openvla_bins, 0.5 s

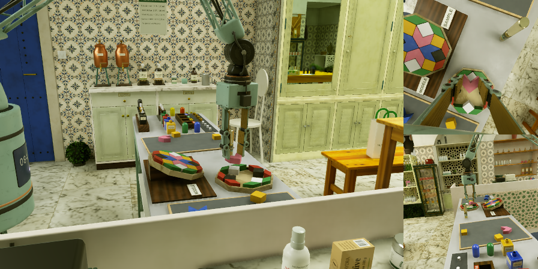R 113 56 1137, -2 96 28, 87 -12 48, 49. Camera 1204, 1 -96 -27

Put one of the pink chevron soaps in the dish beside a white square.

138 143 120 128 126 128 57
